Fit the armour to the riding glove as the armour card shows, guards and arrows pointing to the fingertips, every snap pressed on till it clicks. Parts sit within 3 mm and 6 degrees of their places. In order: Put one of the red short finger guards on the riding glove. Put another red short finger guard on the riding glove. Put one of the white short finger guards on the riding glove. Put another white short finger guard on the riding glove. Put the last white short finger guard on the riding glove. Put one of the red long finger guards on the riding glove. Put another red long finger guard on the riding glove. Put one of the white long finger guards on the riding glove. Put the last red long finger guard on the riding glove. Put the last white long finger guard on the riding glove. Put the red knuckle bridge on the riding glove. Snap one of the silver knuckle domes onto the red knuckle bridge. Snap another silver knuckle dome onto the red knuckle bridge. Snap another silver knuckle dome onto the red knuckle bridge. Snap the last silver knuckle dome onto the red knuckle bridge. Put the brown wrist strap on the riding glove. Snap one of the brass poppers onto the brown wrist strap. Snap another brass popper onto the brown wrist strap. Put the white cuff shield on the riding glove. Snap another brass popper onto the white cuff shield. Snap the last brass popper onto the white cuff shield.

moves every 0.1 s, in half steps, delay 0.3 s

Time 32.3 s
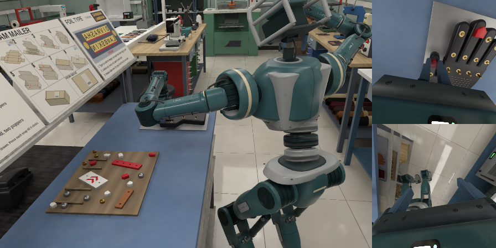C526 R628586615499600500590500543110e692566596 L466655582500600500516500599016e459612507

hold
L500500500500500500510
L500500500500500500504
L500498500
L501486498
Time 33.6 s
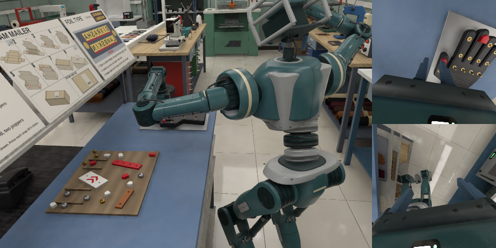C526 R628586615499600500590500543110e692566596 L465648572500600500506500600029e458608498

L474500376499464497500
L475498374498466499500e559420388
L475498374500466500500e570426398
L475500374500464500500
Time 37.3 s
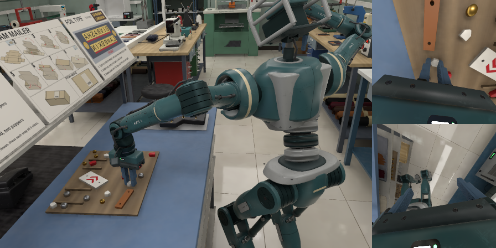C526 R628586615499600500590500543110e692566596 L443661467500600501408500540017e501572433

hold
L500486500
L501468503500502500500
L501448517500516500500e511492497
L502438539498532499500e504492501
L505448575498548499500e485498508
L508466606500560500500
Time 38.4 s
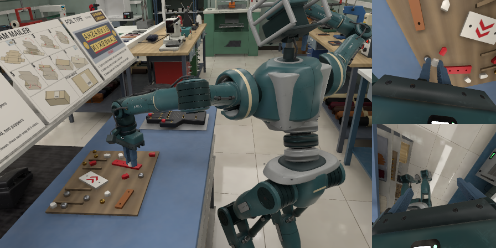C526 R628586615499600500590500543110e692566596 L444648481500600500426500567017e499571434

L512502640502564501500
L511500642500564500500
L510500642500564500500
L510500642500566500500
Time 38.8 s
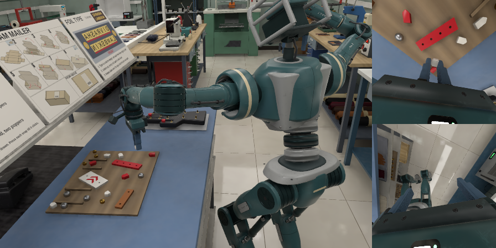C526 R628586615499600501590500543110e692566596 L446647510500600500465500594017e482577445

L512502640500566500500
L512502640500564500500e457578635
L511500642503564499500
L511498642502566501500
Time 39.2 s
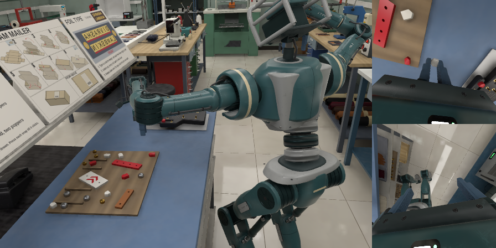C526 R628586615499600501590500544110e692566596 L448647539500600499511501599017e464593466

L514502641500566500500
L512502640500564500500
L510502633502564501500
L511502623502566501500
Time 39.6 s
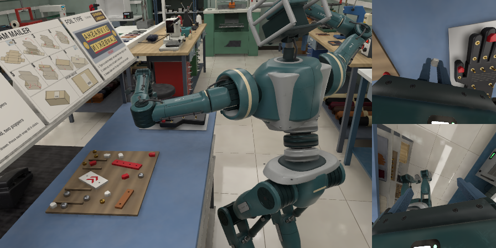C526 R628586615499600501590500543110e692566596 L451647565501600500550500586017e458607495

L510502608502566501500
L506502594502564501500
L504502575502564501500e532474571
L503504556502564501500e527478555
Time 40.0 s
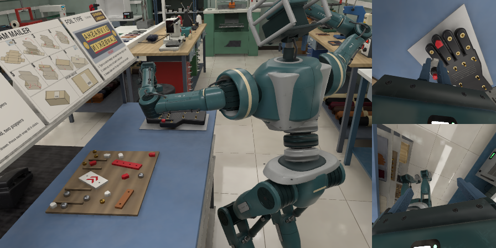C526 R628586615499600501590500543110e692566596 L453647593501600500584500554017e463609524

L499506535502552501500
L500512521500538500500
L499510510500522500500
L499508502
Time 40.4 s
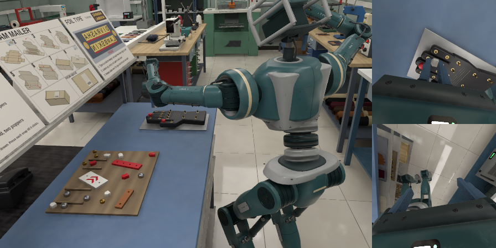C526 R628586615499600501590500544110e692566596 L455647613500600500600500504017e470605540

hold
hold
L500502500
hold
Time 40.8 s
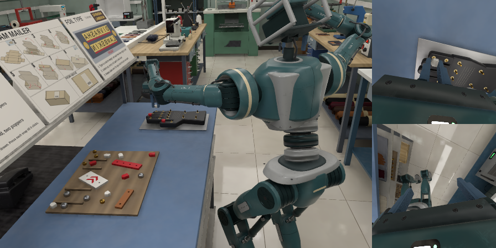C526 R628586615499600500590500543110e692566596 L455649615500600500599500485017e472605543

hold
hold
L500504500
L500510500
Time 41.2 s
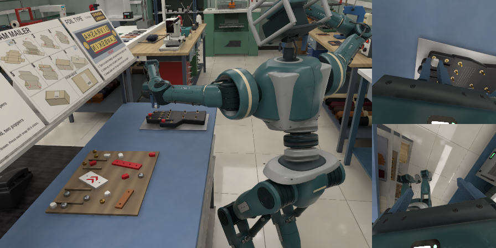C526 R628586615499600500590500543110e692566596 L455650615500600500599500485017e472605543

L500516500
L500516500
L500514500
L500512500
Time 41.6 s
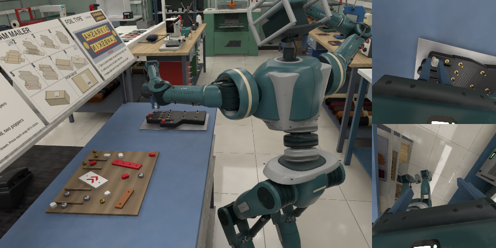C526 R628586615499600500590500543110e692566596 L455651615500600500599500485017e472606543

L500510500
L500506500
hold
hold
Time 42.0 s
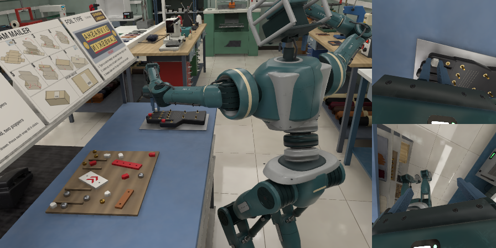C526 R628586615499600500590500543110e692566596 L455654615500600500599500485017e472607542

hold
L500512500
L500522500
L500528500
L500532500
hold
L500528500
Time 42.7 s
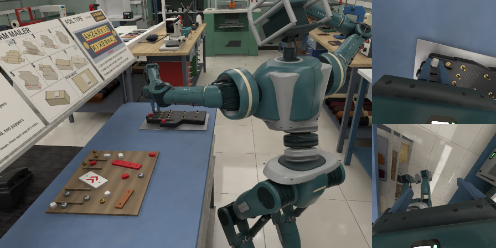C526 R628586615499600501590500544110e692566596 L455654615500600500599500485017e472608542

L500514500
L500498500
L502496501
L502494501
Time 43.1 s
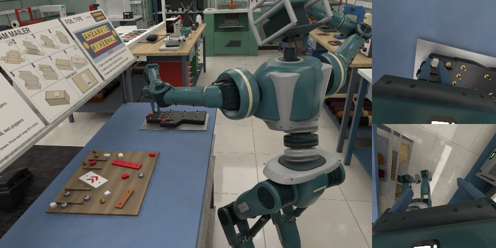C526 R629586615499600501590501543110e692566596 L455655615500600501599500485017e472608542

hold
hold
L500500500
hold
hold
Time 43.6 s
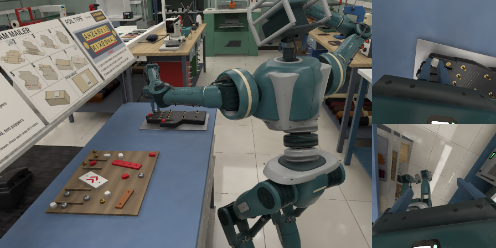C526 R628586615499600500590500543110e692566596 L455655615500600500599500485017e472608542

hold
L500500500500500500510
L500500500500500500506
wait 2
L500498500
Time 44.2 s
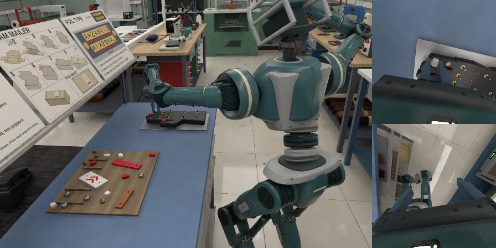C526 R628586615499600501590500543110e692566596 L455655615500600500599500485018e472608542

L500488500
L501474498
L497468476500496500500
L490472444500492500506
L482484412500486500500
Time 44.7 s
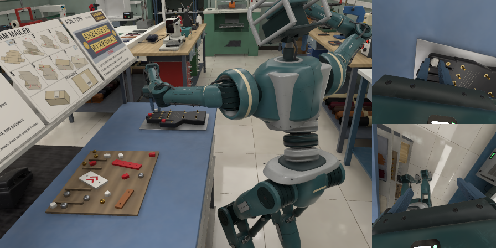C526 R628586615499600500590500543110e692566596 L455654615500600500599500485023e472607542

L478492397500482500500
L478498384500482500500
L479500376498482499500
L477500369499480497500
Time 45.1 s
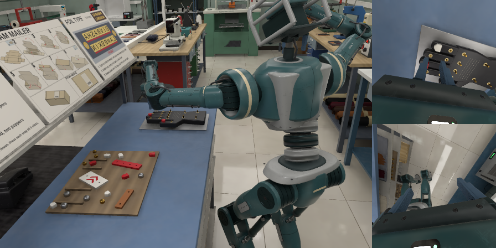C526 R628586615499600500590501543110e692566596 L453648605500600500600500491029e466608532

L476500371499480497500
L476500371500480500500
L477500369500482500500
L477500369499482497500
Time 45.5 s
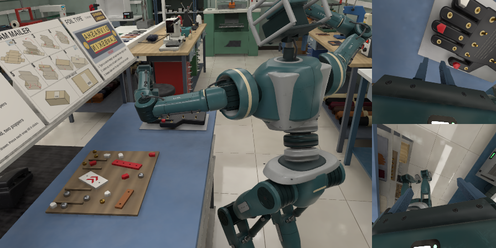C526 R628586615499600500590501543110e692566596 L448648580500600500600500504029e459608506

L476500371499480497500
L475500373498480499500
L476500371500482500500e548434396
L478500371500482500500e557436405
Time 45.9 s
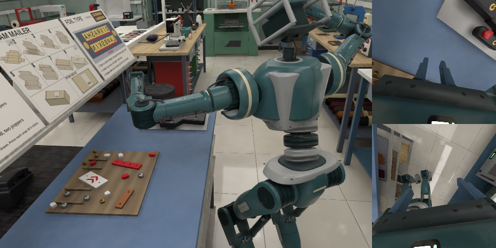C526 R628586615499600500590501543110e692566596 L443648552500600500598500518029e460601479

L478500371501480498500e563440415
L478500371498482499500e562448431
L476498371498482499500e561458440
L475498373500480500500e558468449
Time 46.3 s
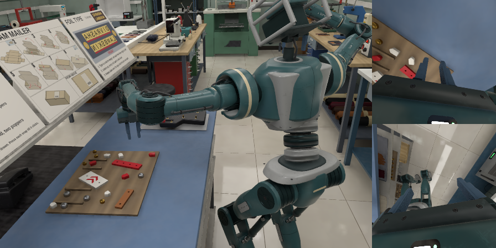C526 R628586615499600500590500543110e692566596 L438648526500600501595500532029e470587457

L476500371500480500500
L478500371500482500500
L478498371498482499500
L478500378498480499500
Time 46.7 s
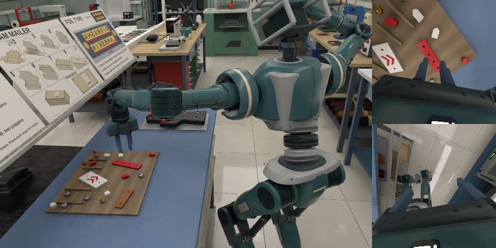C526 R628586615499600500590500544110e692566596 L433648499500600500590500544029e483578444

L479502386500480500500
L482512404500482500500
L486522424500482500500
L491530449498484499500
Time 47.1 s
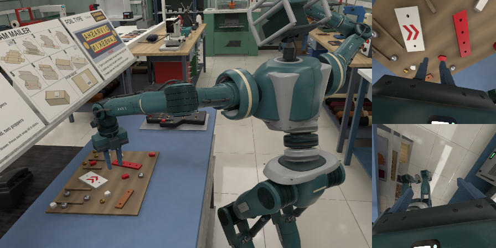C526 R628586615499600500590500543110e692566596 L429648472500600500583500556029e493574437

L495532475497488501500
L500524494499492502500
L500514500
L500506500
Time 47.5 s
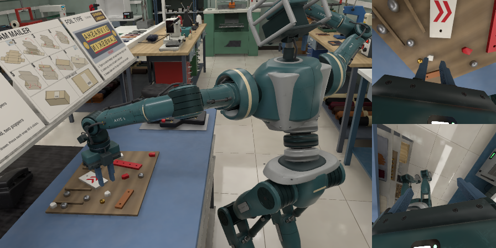C526 R628586615499600500590500543110e692566596 L425652455500600501575499567029e495575435

hold
hold
L499502497500502500500
L499504496500504500500
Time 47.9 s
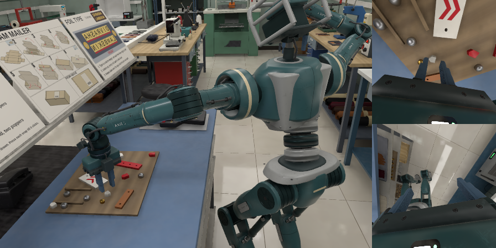C526 R628586615499600500590500543110e692566596 L425656454500600500572500569029e494576435

L500508494500504500500
L499510496498504499500
L499516497
L499520497
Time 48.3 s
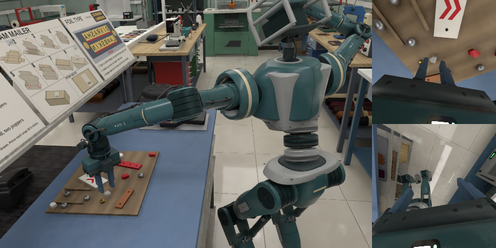C526 R628586615499600500590500543110e692566596 L425656454500600500573500568029e494577435

L501518498
L500514500
L500510500
L500506500
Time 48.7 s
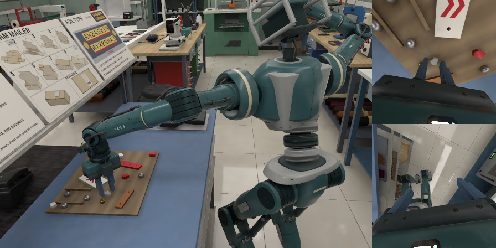C526 R628586615499600500590500543110e692566596 L425660453500600500574500567029e493578435

hold
hold
L500500500500500500480
hold
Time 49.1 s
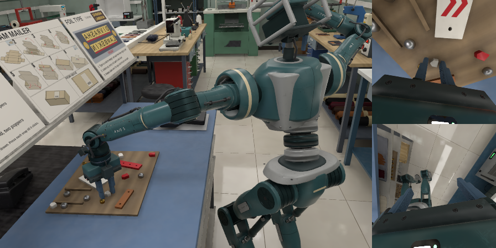C526 R628586615499600500590500543110e692566596 L425661453500600500574500567029e493578435

hold
hold
hold
hold
hold
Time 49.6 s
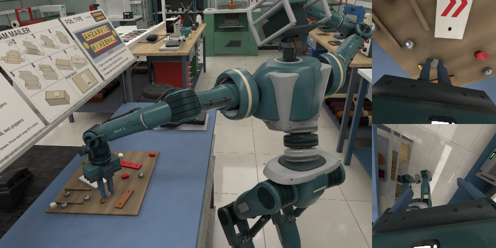C526 R628586615499600500590500543110e692566596 L425661453500600500574500567017e493578435

hold
L500486500
L501470503
L503450518500504500500
L505440537501510498500
L511448571501514498500
L515468597500516500500
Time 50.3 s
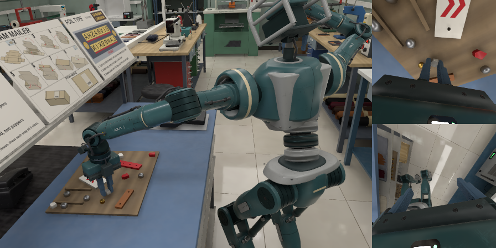C526 R628586615499600500590500543110e692566596 L425659453500600499574500567017e494577435

L519486619500518500500e476502516
L520496630502518501500
L520500634502518501500
L523500633500518500500
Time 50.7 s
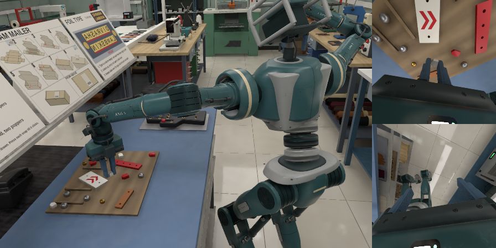C526 R628586615499600501590500543110e692566596 L427648467500600499580500560017e493574437

L523500633500520500500
L521502633501520498500
L522502635501518498500
L521502633502518501500
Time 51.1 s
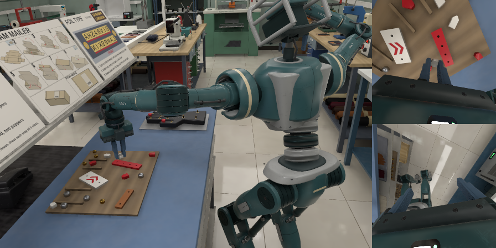C526 R628586615499600501590500543110e692566596 L432648494500600499587500549017e484576443

L522500635502518501500
L521500633500518500500
L520502634500518500500
L522502635502518501500
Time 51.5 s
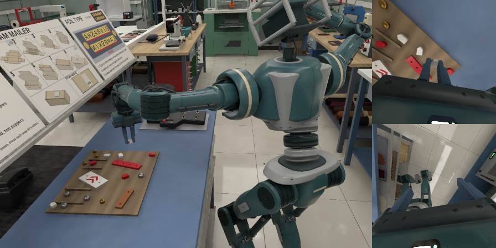C526 R628586615499600501590500543110e692566596 L437648522500600500593500536017e471585456

L522500635502518501500e473560626
L523500633499518502500e484542629
L523500633499520502500
L523502631502520501500
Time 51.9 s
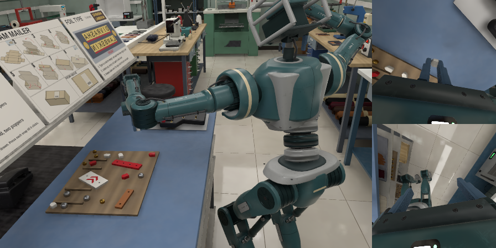C526 R628586615499600501590500543110e692566596 L441648550501600500597499524017e460601478

L521502626502518501500
L520500615502518501500
L518500602500518500500
L514502588500518500500
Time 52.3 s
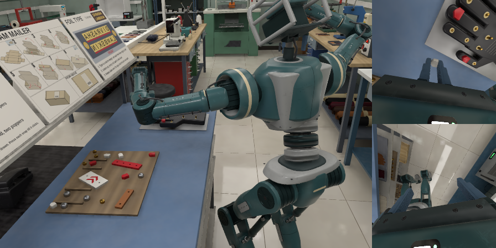C526 R628586615499600501590500543110e692566596 L445648575500600499599500512017e459608506

L509504570501518503500
L506504552502518501500
L504506533502516501500
L502510520502512501500
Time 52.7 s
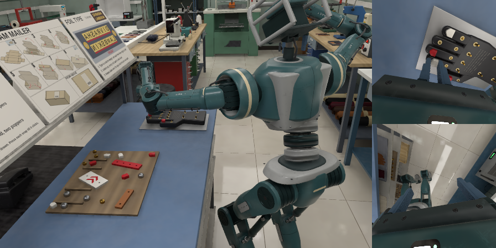C526 R628586615499600501590500543110e692566596 L450648600501600499600499497017e464609529

L501510511
L501508504500502500500
hold
L499504497
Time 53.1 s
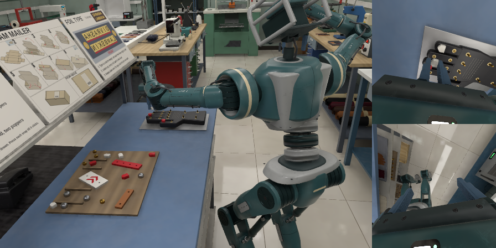C526 R628586615499600501590500543110e692566596 L451649608500600500599500486017e468608536

hold
hold
hold
L500504500
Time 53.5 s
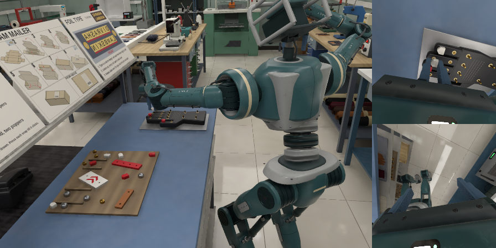C526 R628586615499600500590500543110e692566596 L451650609500600500599500485017e468608537

L499510497
L499514497
L498514499
L500512500
L502512501
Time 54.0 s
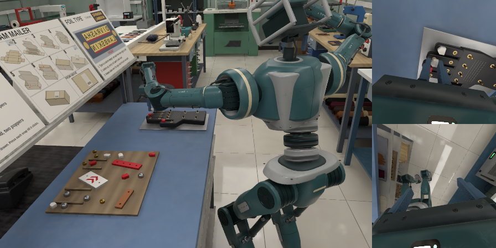C526 R628586615499600500590500543110e692566596 L451652608500600500599500485017e468609536

L500508500
L500506500
hold
hold
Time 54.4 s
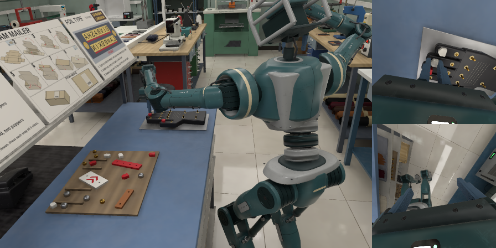C526 R628586615499600500590500543110e692566596 L451654609500600500599500485017e468610536

hold
L500512500
L500520500
L501526498
L501530498
L499530497
L499528497
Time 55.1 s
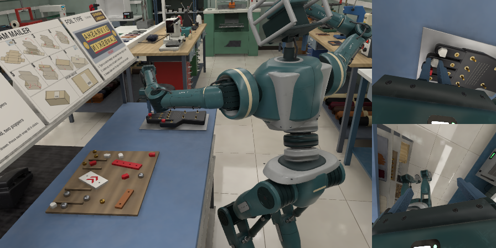C526 R628586615499600501590501544110e692566596 L451654609500600501599500485017e469610536

L499512497
L499498497
L501494498
hold
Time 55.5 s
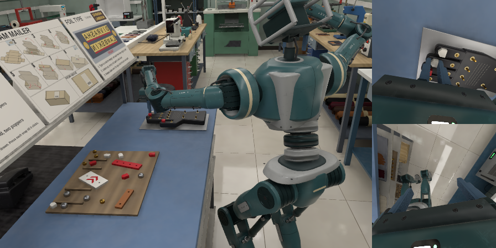C526 R629586615499600501590501543110e692566596 L451655609500600501599500485017e469610536

hold
hold
L500498500
hold
hold
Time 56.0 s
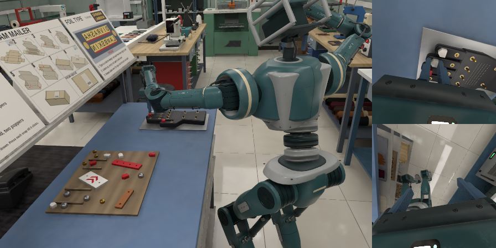C526 R628586615499600500590500543110e692566596 L451655609500600500599500485017e468610536

hold
L501498498500500500510
L501498498500500500506
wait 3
L500500500
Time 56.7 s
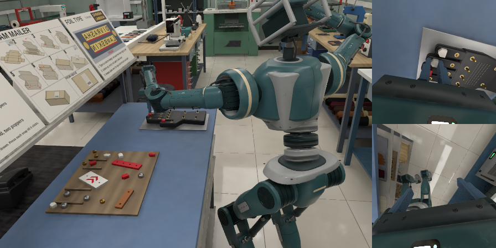C526 R628586615499600500590500543110e692566596 L451655609500600500599500485017e468610536

L500500500
L500488500
L499472497
L489468475499494502500
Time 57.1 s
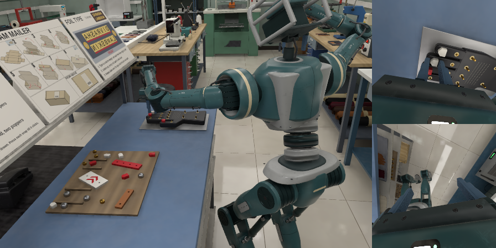C526 R628586615499600500590500543110e692566596 L451654608500600500599500485023e468610536

L477472448499484504508
L465484420501474504500
L460492401500468506500
L454498387499466508500
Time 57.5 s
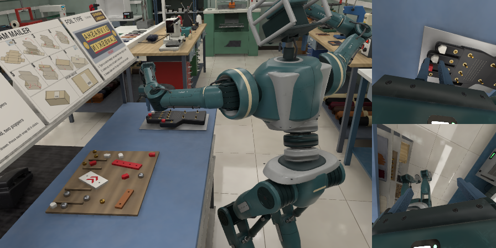C526 R628586615499600500590501543110e692566596 L450650607500600500599500487023e467609535

L452500382500464506500
L447500376500464506500
L447500376502464507500
L449500377502464507500
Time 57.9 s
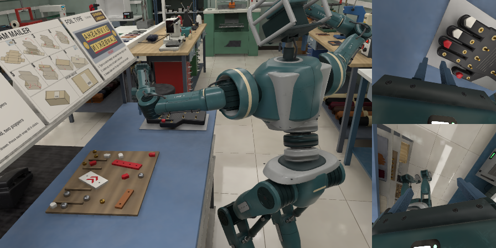C526 R628586615499600500590501543110e692566596 L442648587495600500600505508031e461610516

L449500377502464507500
L448498379502466507500
L449498377504466508500
L451500377504464508500
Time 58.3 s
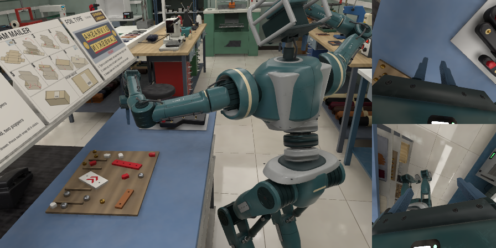C526 R628586615499600500590501543110e692566596 L431648561490599499594510534031e458606491

L449500377504464508500
L449500377504466508500e538446426
L448498379506466508500
L449498377506464508500
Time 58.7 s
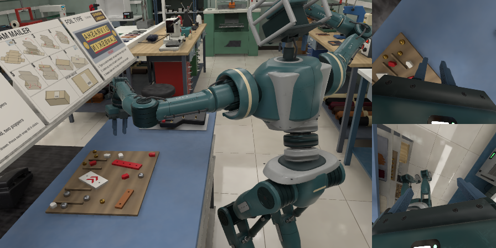C526 R628586615499600500590501543110e692566596 L420648536485599498581513557031e463595469

L451498377506464508500
L451500377506466508500
L448500379506466508500
L448498379508466509500
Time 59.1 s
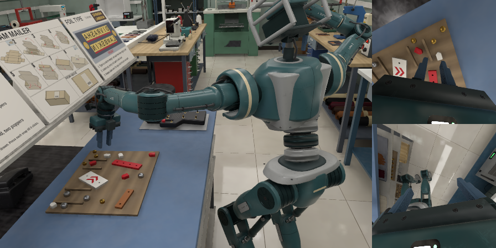C526 R628586615499600500590500543110e692566596 L409648510480598498563515576031e471584456

L449498377508466509500
L451500377508466509500
L451500377508466509500
L453500384510466509500
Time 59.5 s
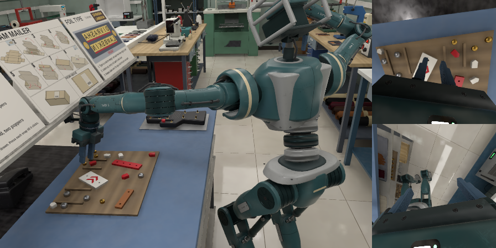C526 R628586615499600500590500543110e692566596 L399648484475597497541513590031e477579449

L454500393510466509500
L460508408510466509500
L469518425510468509500
L497506501501500498500
